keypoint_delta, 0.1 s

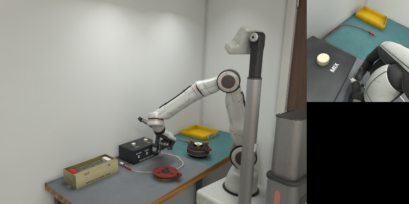R 34 604 1478, -20 97 17, 64 0 76, 0, tips 27 52 156, 26 78 157, 9 65 88, -14 61 79, -32 59 72. Camera 1489, 0 20 98, 100 -1 0

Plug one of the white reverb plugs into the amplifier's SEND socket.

R500501500498499497503499504t502515492i503486491m500500499r500501499l501500500
